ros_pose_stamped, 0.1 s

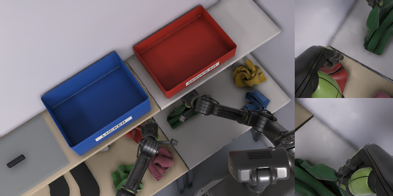R 520 -69 95, 4 0 -100, 100 1 4, 0, tips 14 40 125, 22 50 126, 4 51 125, -13 47 122, -28 49 109. L 474 140 102, 0 0 -100, -87 49 0, 96, tips 15 13 123, 21 -106 124, 4 -106 125, -12 -107 122, -28 -105 102. Base. Camera -57 321 1932, 36 -13 -92, -55 -83 -10
right_pose: {position: {x: 0.5197, y: -0.0685, z: 0.0948}, orientation: {x: 0.704, y: 0.710, z: 0.016, w: 0.016}}
right_gripper: {position: 0.0000}
right_thumb: {thumb_x: 0.0144, thumb_y: 0.0401, thumb_z: 0.1246}
right_index: {index_x: 0.0222, index_y: 0.0503, index_z: 0.1257}
right_middle: {middle_x: 0.0038, middle_y: 0.0506, middle_z: 0.1254}
right_ring: {ring_x: -0.0125, ring_y: 0.0475, ring_z: 0.1221}
right_little: {little_x: -0.0278, little_y: 0.0489, little_z: 0.1094}
left_pose: {position: {x: 0.4737, y: 0.1403, z: 0.1020}, orientation: {x: -0.503, y: 0.865, z: 0.002, w: 0.002}}
left_gripper: {position: 0.0960}
left_thumb: {thumb_x: 0.0153, thumb_y: 0.0125, thumb_z: 0.1228}
left_index: {index_x: 0.0209, index_y: -0.1055, index_z: 0.1240}
left_middle: {middle_x: 0.0041, middle_y: -0.1063, middle_z: 0.1253}
left_ring: {ring_x: -0.0124, ring_y: -0.1072, ring_z: 0.1218}
left_little: {little_x: -0.0281, little_y: -0.1047, little_z: 0.1020}
base: {forward: 0.0000, left: 0.0000, turn_left: 0.000}

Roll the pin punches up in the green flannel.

right_pose: {position: {x: 0.5046, y: -0.0695, z: 0.0929}, orientation: {x: 0.706, y: 0.708, z: 0.004, w: 0.007}}
right_gripper: {position: 0.0004}
right_thumb: {thumb_x: 0.0188, thumb_y: 0.0727, thumb_z: 0.1082}
right_index: {index_x: 0.0194, index_y: 0.0311, index_z: 0.1169}
right_middle: {middle_x: 0.0047, middle_y: 0.0416, middle_z: 0.1207}
right_ring: {ring_x: -0.0125, ring_y: 0.0474, ring_z: 0.1221}
right_little: {little_x: -0.0277, little_y: 0.0489, little_z: 0.1094}
left_pose: {position: {x: 0.4737, y: 0.1404, z: 0.1020}, orientation: {x: -0.503, y: 0.864, z: 0.002, w: 0.001}}
left_thumb: {thumb_x: 0.0152, thumb_y: 0.0127, thumb_z: 0.1233}
left_index: {index_x: 0.0208, index_y: -0.1055, index_z: 0.1240}
left_middle: {middle_x: 0.0040, middle_y: -0.1061, middle_z: 0.1253}
left_ring: {ring_x: -0.0125, ring_y: -0.1074, ring_z: 0.1215}
left_little: {little_x: -0.0280, little_y: -0.1054, little_z: 0.1017}
base: {forward: 0.0000, left: -0.0001, turn_left: 0.000}
